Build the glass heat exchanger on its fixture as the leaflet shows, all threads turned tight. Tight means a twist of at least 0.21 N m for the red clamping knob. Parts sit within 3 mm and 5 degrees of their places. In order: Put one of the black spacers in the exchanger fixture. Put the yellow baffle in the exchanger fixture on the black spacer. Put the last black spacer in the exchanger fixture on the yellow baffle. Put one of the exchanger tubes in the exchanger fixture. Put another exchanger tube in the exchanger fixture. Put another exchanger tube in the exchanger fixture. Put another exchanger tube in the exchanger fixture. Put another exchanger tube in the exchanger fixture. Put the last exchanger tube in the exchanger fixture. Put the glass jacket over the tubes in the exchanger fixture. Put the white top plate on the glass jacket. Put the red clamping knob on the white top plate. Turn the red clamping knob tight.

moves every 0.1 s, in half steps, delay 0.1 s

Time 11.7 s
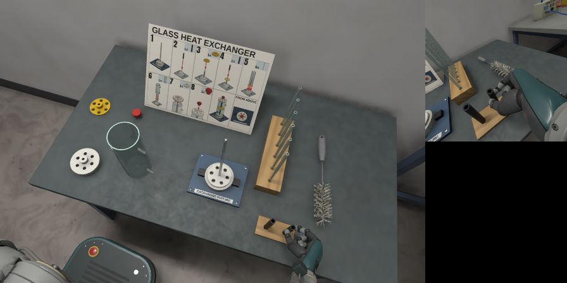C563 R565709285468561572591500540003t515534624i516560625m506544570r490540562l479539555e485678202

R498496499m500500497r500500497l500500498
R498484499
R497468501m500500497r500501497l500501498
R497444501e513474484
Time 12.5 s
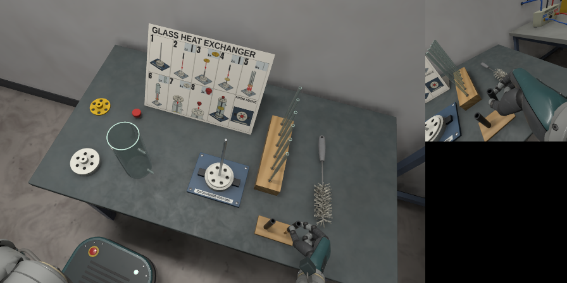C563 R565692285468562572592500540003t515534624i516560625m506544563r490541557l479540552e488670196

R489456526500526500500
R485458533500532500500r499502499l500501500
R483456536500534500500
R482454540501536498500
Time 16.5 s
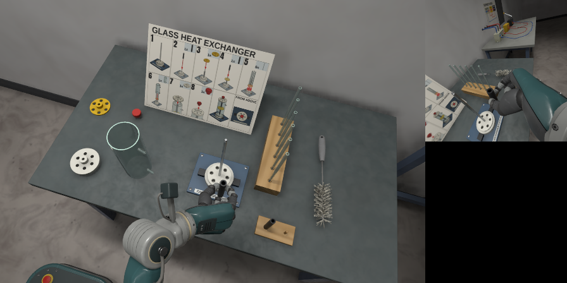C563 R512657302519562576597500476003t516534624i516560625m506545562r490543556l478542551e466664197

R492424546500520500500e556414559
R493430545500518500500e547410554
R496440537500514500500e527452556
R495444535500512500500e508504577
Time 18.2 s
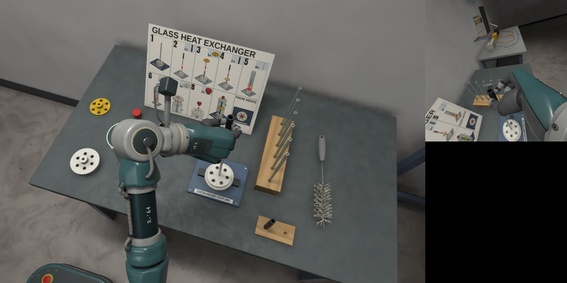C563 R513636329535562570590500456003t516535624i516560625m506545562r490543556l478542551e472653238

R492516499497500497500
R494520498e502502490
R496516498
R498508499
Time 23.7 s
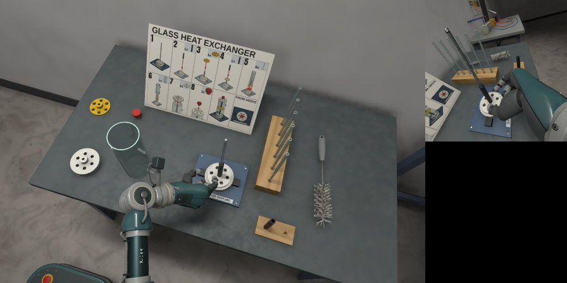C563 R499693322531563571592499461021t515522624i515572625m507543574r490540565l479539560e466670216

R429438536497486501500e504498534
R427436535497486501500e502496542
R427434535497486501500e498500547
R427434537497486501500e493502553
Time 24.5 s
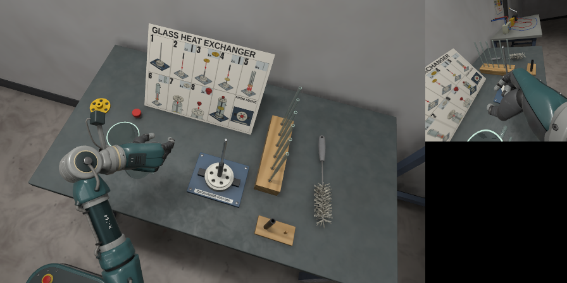C563 R467666339515567573598499480021t515522624i515572625m507543574r490540566l479539560e463670240

R429466558499492502500e469500580
R430482566e460502583
R430494571500496500500e454502581
R432502576500498500500e449500577
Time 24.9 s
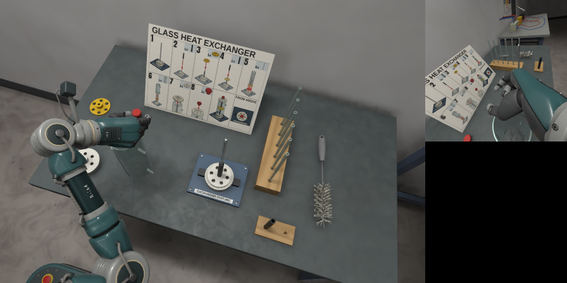C563 R452662353512568573599500484021t515522624i515572625m507543574r490540566l479539560e454670258

R434506577e446496575
R434512577500498500500e445496566
R436518573500496500500e446496558
R437530565500492500500e452500543
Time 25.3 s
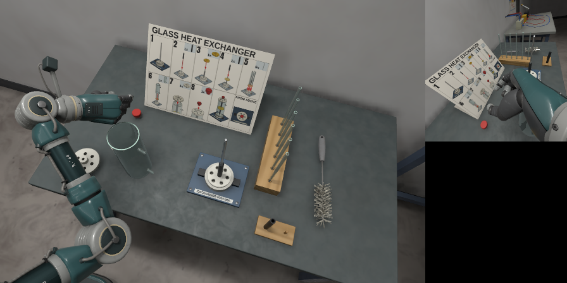C563 R437664370511568572599500485021t515522624i515572625m507543574r490540566l479539560e442669274

R441542556498486499500
R444558546496482498500
R447572539496478500500
R450582534496474500500
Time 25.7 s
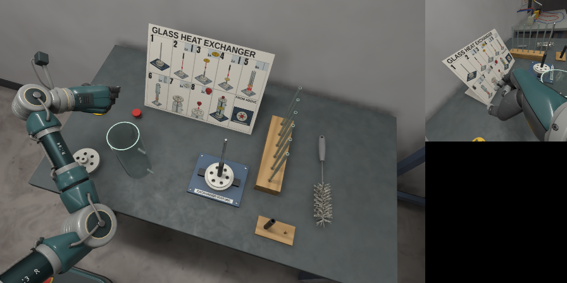C563 R425677381502570571600499498021t515522624i515572625m507543574r490540566l479539560e433672278

R450584532494472500500e487516495
R451584530494472500500
R453584531494472500500
R451586530494472500500
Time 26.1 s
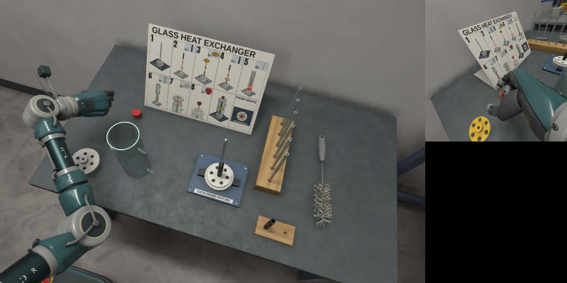C563 R414695388488574567598499518021t515522624i515572625m507543574r490540566l479539560e429676277

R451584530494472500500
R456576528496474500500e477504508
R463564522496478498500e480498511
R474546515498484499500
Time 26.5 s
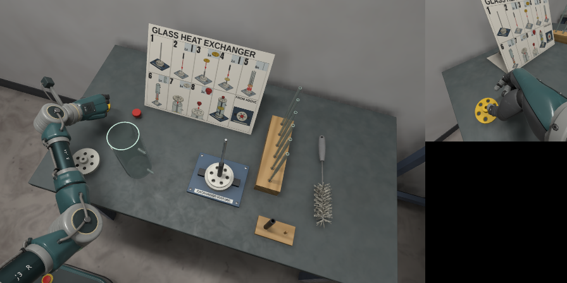C563 R404712395477576560593500536021t515522624i515572625m507543574r490540566l479539560e424677279

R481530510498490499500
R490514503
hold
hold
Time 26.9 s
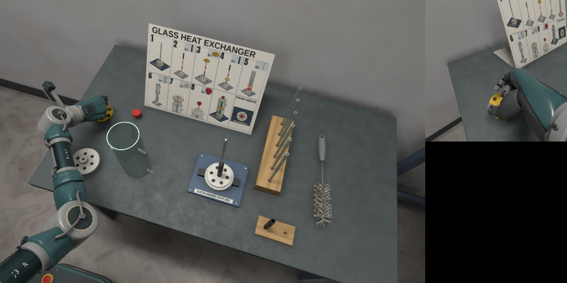C563 R402716396474577559591500541021t515522624i515572625m507543574r490540566l479539560e422677279

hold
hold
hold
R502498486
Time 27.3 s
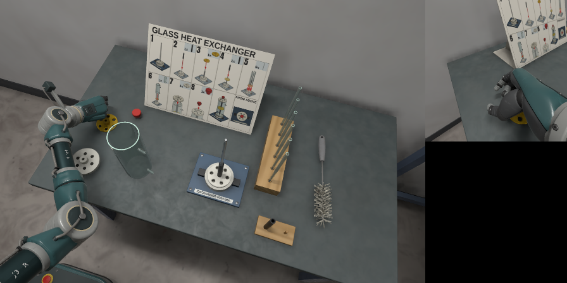C563 R402716396474577559591500541021t515522624i515572625m507543574r490540566l479539560e422677279

R508496471
R514492456
R517488447
R524494447
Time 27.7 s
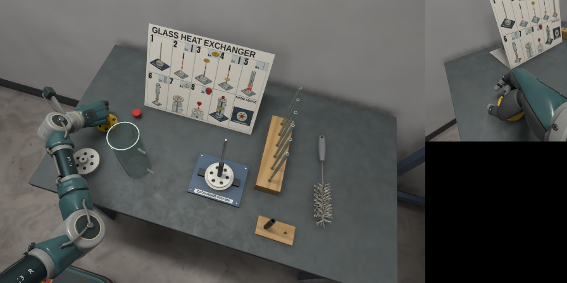C563 R406715386474577559591500540021t515522624i515572625m507543574r490540566l479539560e429680272

R530502454e542508461
R526508463e536502469
R519508473e525502476
R508504486
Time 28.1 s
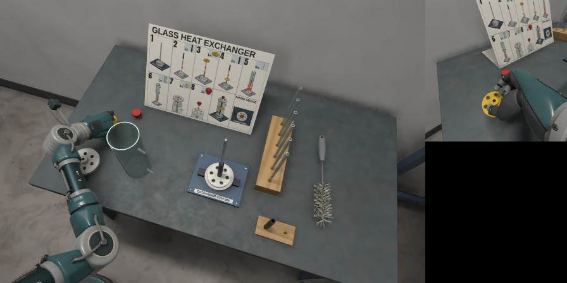C563 R411716379474577559591500540021t515522624i515572625m507543574r490540566l479539560e436682265

R500500494
hold
hold
R499510502
R498520506
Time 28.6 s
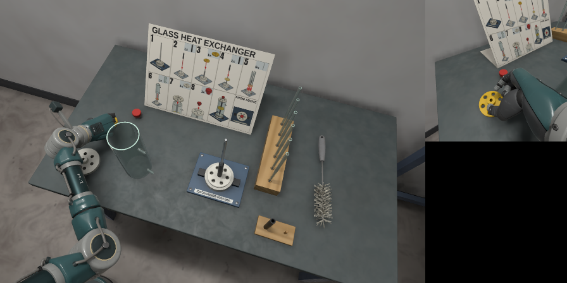C563 R411716379474577559591500541021t515522624i515572625m507543574r490540566l479539560e436682265

R495526507
R494526509
R495524507
R496520505500500500500
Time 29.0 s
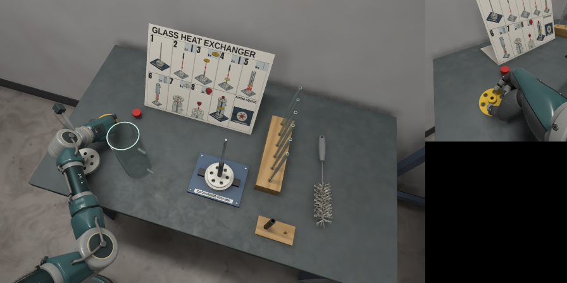C563 R411723381474577559591500540021t515522624i515572625m507543574r490540566l479539560e434683265

R495512502
hold
hold
Rt500502500i500498500
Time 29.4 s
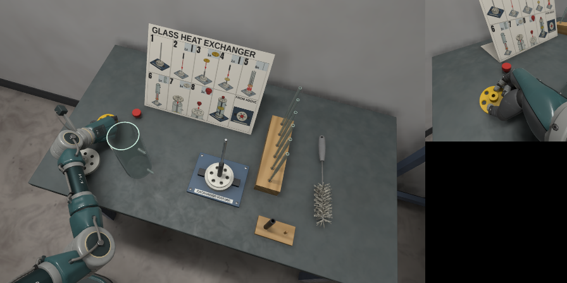C563 R410725381474577559591500541020t515522624i515572625m507543574r490540566l479539560e433684266

Rt500504500i500496500
Ri500496500
Ri500495500
Rt500503501i500495500
Ri500495500
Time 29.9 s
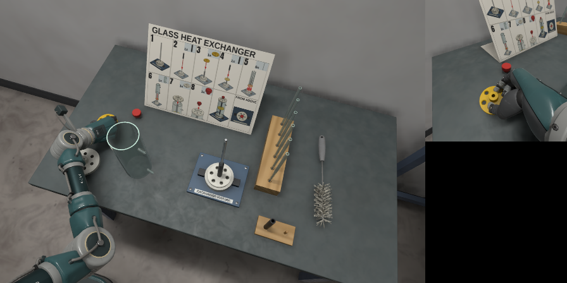C563 R410725381474577559591500541014t515526624i515566625m507543574r490540566l479539560e433684266

Rt500503500i500495500
Rt500505500i500495500
Rt500502499i500498499
Rt500507498i501494498m500500499r500500499l500500499
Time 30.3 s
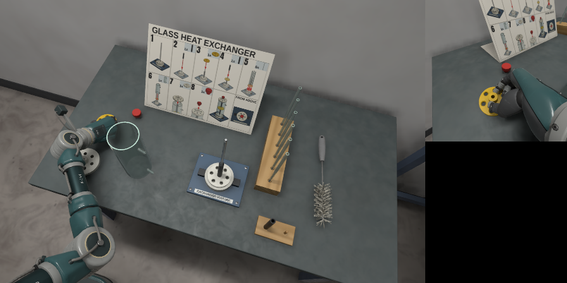C563 R410725381474577559591500541010t515528625i515563626m507543574r490540566l479539560e433684266

Rt501512496i502489496m500500497r500500497l500500497
Rt501515496i502486496l501500497
Rm500500497r500500497
Rm500500497r500500497l501501497
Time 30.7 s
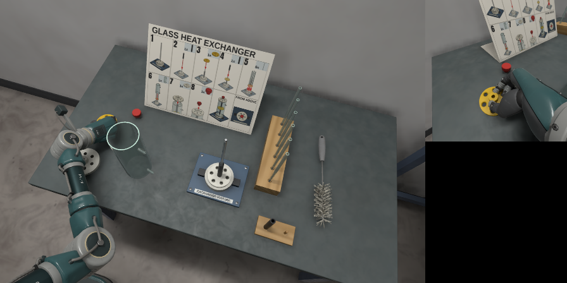C563 R410725381474577559591500541008t514530624i515562625m507543571r490540563l479539557e433684266

Rt502513497m500500497
Rm500500497r500500497l500500498
Rm500500497r500500497l500500498
R498496499
R498486499m500500497r500501498l500501498
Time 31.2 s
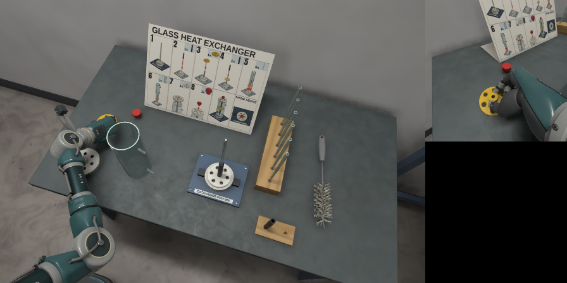C563 R410725381474577559591500541008t515530624i515562625m507544567r490540559l479540554e433684266

R498470499
R500452500
R506440500500502500500m500501498r499501499l500501499e517480511
R520436504500508500500e518476514
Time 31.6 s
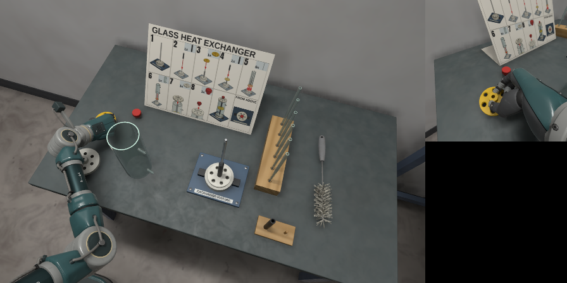C563 R411717381474577559592500540008t515530624i515562625m507544565r490541558l479540552e435681267

R536436508500514500500e512476518
R549430511500520500500r500501499l500501499e509474521
R557422513500524500500e509468525
R560420511500524500500
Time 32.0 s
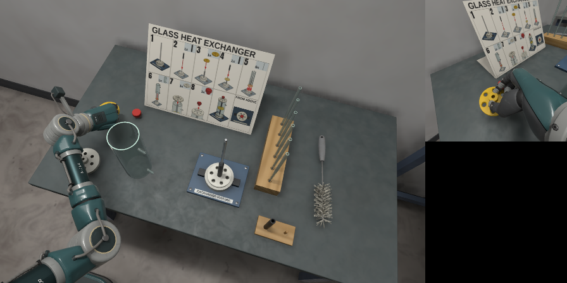C563 R420702384481577561596500529009t515530624i515562625m507545563r490542556l478542551e438676271

R560420511500524500500
R561424505500524500500
R562426497501522498500
R565432483501518498500e526468504
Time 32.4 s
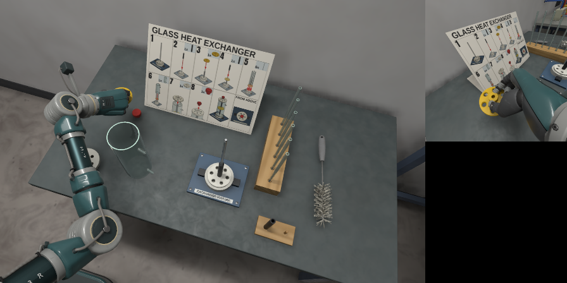C563 R434686386492577564599500512009t515530624i515562625m507545563r490542556l478542551e440669276

R566438471500514500500e536472491
R568442454500512500500e541480478
R568446445500510500500e546484467
R566450443500508500500e546484461
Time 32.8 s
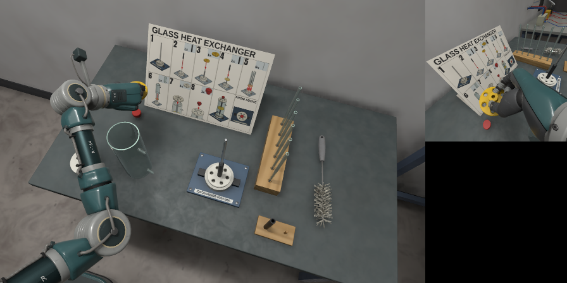C563 R450673379499577564600500501009t515530624i515562625m507545563r490542556l478542551e449664271

R565452440501506498500t503513496r500501500e544484460
R565452440500506500500e543484457
R565452440498508499500e541480458
R567450441498508499500
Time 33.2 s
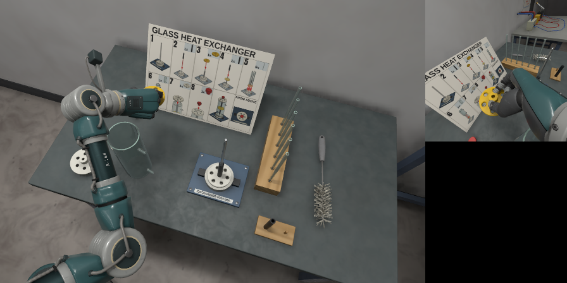C563 R466662366502576564600500496009t516530624i515562625m507545563r490543556l478542551e459660262

R567450441500508500500
R565452440500506500500
R565452440500506500500
R568456439500510500500e531474455
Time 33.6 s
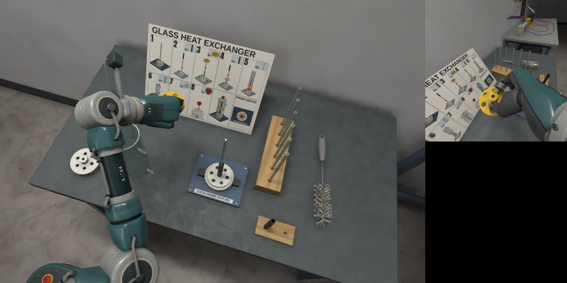C563 R481652354506577564600500491009t516530624i515562625m507545563r490543556l478542551e466656252

R569462437501514498500e529474456
R571470438501520498500e523480460
R572480439500526500500e518482466
R568490444500528500500
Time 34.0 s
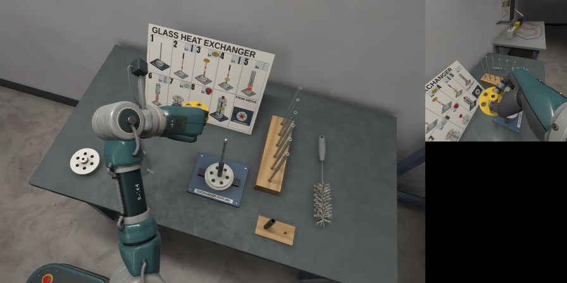C563 R498645340514576563598500478009t516530624i515562625m507545563r490543556l478542551e472651243

R562496449500526500500
R548504461498522499500
R530512473498516499500
R515518484
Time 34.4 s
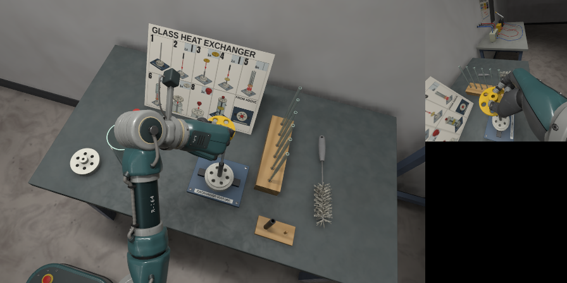C563 R511645331525577559592500461009t516530624i515562625m507545563r490543556l478542551e473650240

R506520491501504498500
R500512496
hold
hold
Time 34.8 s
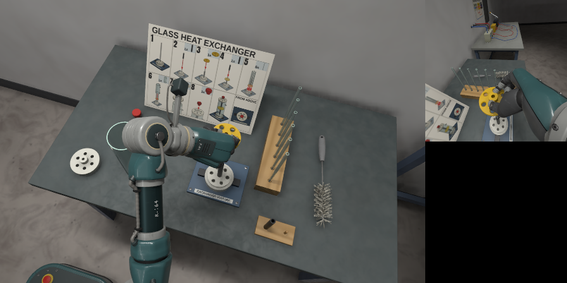C563 R513649329527577558591500459009t516530624i515562625m507545563r490543556l478542551e473651238

R496500498500504500500
R498504499499508497500
R497506501499510497500
R498508499499510497500
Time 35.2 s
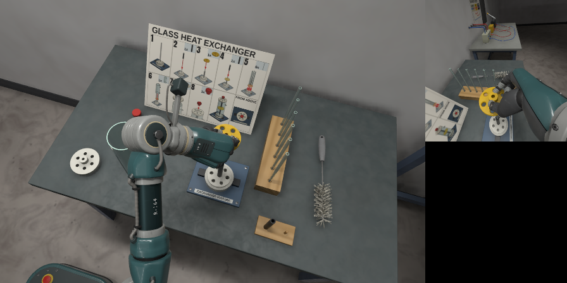C563 R513650330530577557589499454009t516530624i515562625m507545563r490543556l478542551e472652240

R496514498
R498516499t501512497i503486495
R498510499
hold
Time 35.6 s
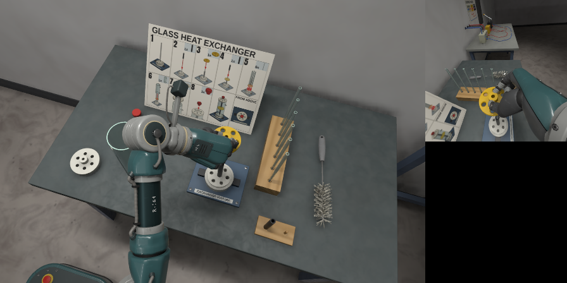C563 R513653330532577556588498452009t515529624i516562625m507545563r490543556l478542551e472653240

hold
hold
R497512497
R497528497500502500500
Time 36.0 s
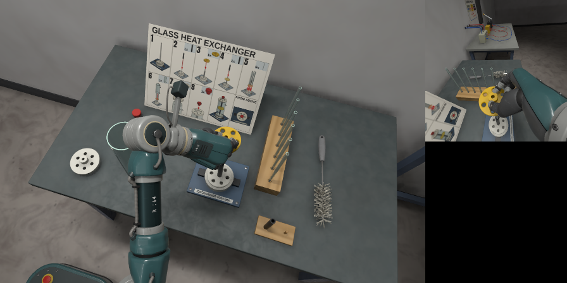C563 R513655329532577555588498452009t515529624i517561625m507545563r490543556l478542551e472653239

R499550497501502503500e498512488
R498568499501502503500
R496580498501504503500
R496584498501504503500t503514496i501487496
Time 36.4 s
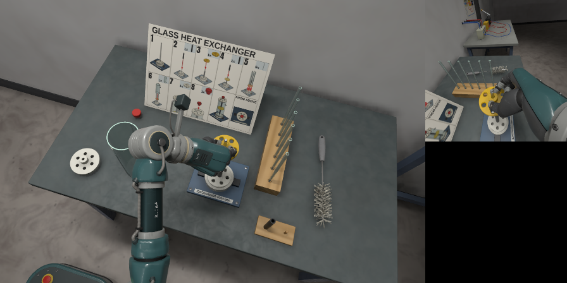C563 R513668329532577555587500450009t515529624i517561625m507545563r490543556l478542551e471658236

R499584497501504503500
R499580497501502503500e490524487
R497566497501502503500e493518491
R497550497e493514495
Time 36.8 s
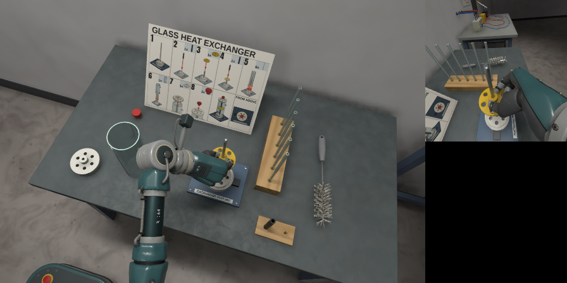C563 R513686329532577555586502448009t516529624i516562625m507545563r490543556l478542551e468663234

R498536499
R498522499
R497510497
R497504497
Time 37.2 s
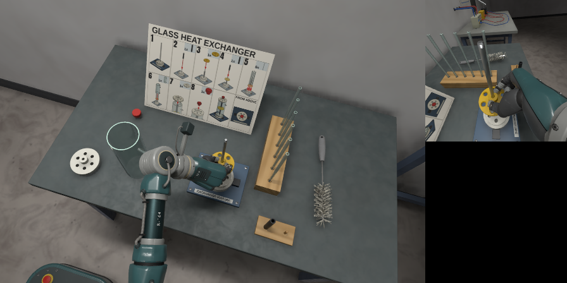C563 R513691329532577555585502448009t516529624i516562625m507545563r490543556l478542551e467665234

R498504499
hold
hold
hold
R498504499497496501500t500513496
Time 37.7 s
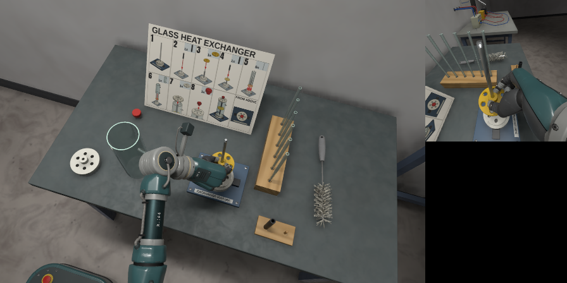C563 R513691329531577555586502448009t517529624i516562625m507545563r490543556l478542551e467665234

hold
R498504499498496499500
hold
hold
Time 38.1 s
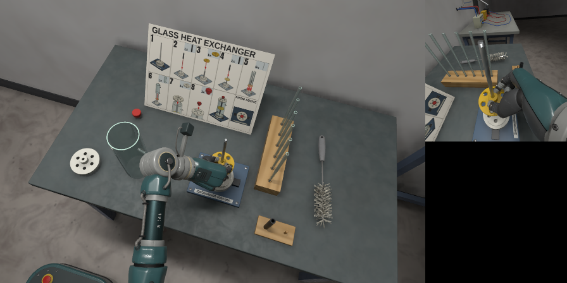C563 R513691329531577556587501450009t516529624i516561625m507545563r490543556l478542551e468665233

Rt500510498i501490497
Rt500503499i500497499
Rt500499500i500501500
Rt500499500
Rt500499500i500502500
Rt500498500i500503500
Rt499494500i499508500m500500502r500499501l500499501
Rt498492500i499511500m500499506r500498504
Rt497491500i499512501r500499504l500499504
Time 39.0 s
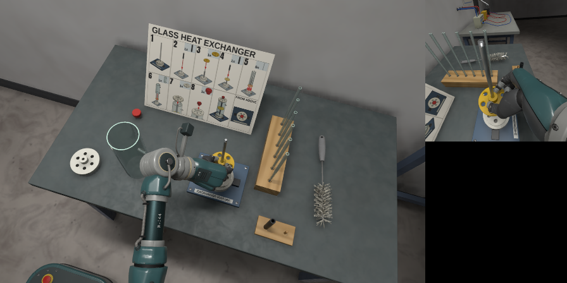C563 R513691329530577555587501450015t517525624i516565624m507545564r490542557l478542551e468665233

Rt497494500i499510501m499500506r500499507l501497505
R497498497t499500500i500501500m499500505l501498506
R490494487t500502500m500500505r500499505l501499505
R485490474t500506500i500496500
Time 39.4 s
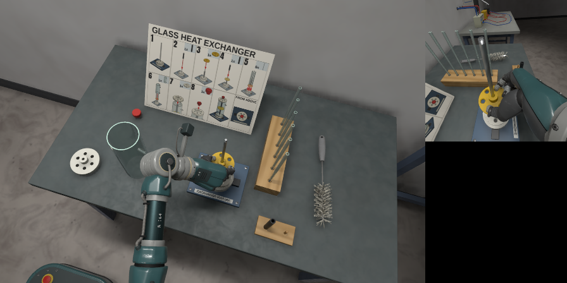C563 R513692329530578555587501450025t515519624i515574625m506544572r490540564l479539557e468665232

R475484460t500510499i500492499m500500499r500500499l500501499
R469482453t500515497i501487497m500500497r500500497l501500497
R478484469t500497500i500502500m500500501r500500501l500500501e495512474
Rm500500502r500500502l500500502e474544500
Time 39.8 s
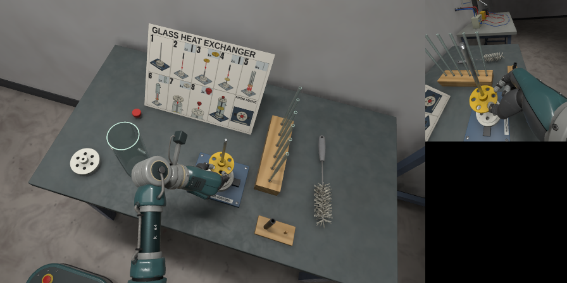C563 R509689320531578555587501450008t516531623i516564623m506544572r490540564l479539557e469665224

Ri499508502l500500502e462560515
Re456562519
R499498497e450562521
Re446560528
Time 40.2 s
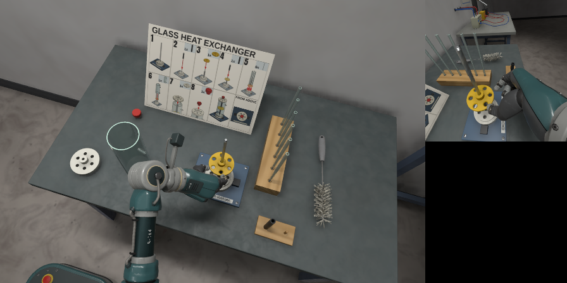C563 R508689321530578555587502451022t515521624i515573625m506544574r490540566l479539559e460678228

R497498497e442556532
Re440550536
Re438544542
Re436540545
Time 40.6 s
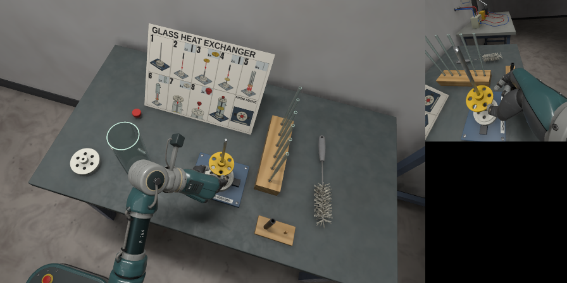C563 R508689320529578555587502451022t515521624i515573625m506544574r490540566l479539559e446689236

R499500497e435534549
Re433526553
Re432518556
R495496496t500502500i500497500e434512555
